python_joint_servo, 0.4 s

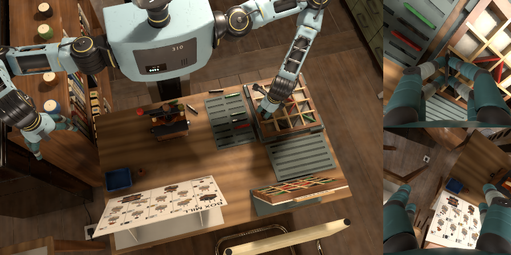R joints 97 102 -65 129 -70 115 91, 285 -394 353, 0 0 -100, -50 87 0, 112, tips 19 -66 131, 19 66 131, -19 66 131, -19 -66 131. L joints 64 104 -98 138 72 -65 -15, 246 354 76, -6 -3 -100, -60 80 1, 0, tips 19 8 130, 19 -8 131, -19 -9 130, -19 7 130. Torso joints 749. Base. Camera 686 -37 1232, -35 6 -93, 23 97 -2
right.servo_j([1.685, 1.779, -1.135, 2.243, -1.225, 2.006, 1.587])
right.gripper.move(0.112)
right.move_thumb(0.019, -0.066, 0.131)
right.move_index(0.019, 0.066, 0.131)
right.move_middle(-0.019, 0.066, 0.131)
right.move_ring(-0.019, -0.066, 0.131)
left.servo_j([1.112, 1.809, -1.707, 2.407, 1.253, -1.139, -0.271])
left.gripper.move(0.000)
left.move_thumb(0.019, 0.008, 0.130)
left.move_index(0.019, -0.008, 0.131)
left.move_middle(-0.019, -0.009, 0.130)
left.move_ring(-0.019, 0.007, 0.130)
torso.move(0.749)
base.move(0.000, 0.000, 0.000)

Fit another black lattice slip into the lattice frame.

right.servo_j([1.685, 1.779, -1.135, 2.245, -1.226, 2.006, 1.588])
left.servo_j([1.129, 2.087, -1.762, 2.111, 1.526, -1.023, -0.799])
left.move_thumb(0.019, -0.019, 0.112)
left.move_index(0.019, 0.033, 0.095)
left.move_middle(-0.019, 0.031, 0.095)
left.move_ring(-0.019, -0.032, 0.096)
